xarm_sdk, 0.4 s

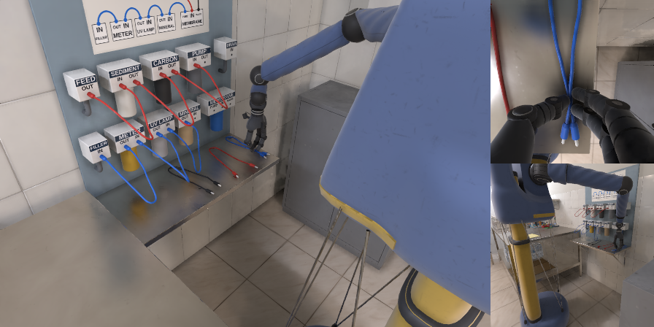R 819 -326 784, 0 0 -100, 2 -100 0, 1, tips 0 -15 178, 15 8 180, -15 9 179. Base. Camera -124 678 1644, 58 -58 -57, -69 -73 4
arm.set_servo_cartesian([818.8, -326.1, 783.5, -179.9, -0.3, 1.0])
arm.set_gripper_position(8)
arm.move_thumb(0.0, -15.3, 177.8)
arm.move_index(15.2, 8.5, 179.5)
arm.move_middle(-15.2, 8.7, 179.3)
base.move(0.0, 0.0, 0.0)

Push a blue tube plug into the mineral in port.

arm.set_servo_cartesian([818.6, -325.2, 781.0, -179.9, -0.2, 1.0])
arm.set_gripper_position(0)
arm.move_thumb(0.0, -3.8, 173.8)
arm.move_index(15.2, 2.0, 176.0)
arm.move_middle(-15.2, 2.3, 175.8)
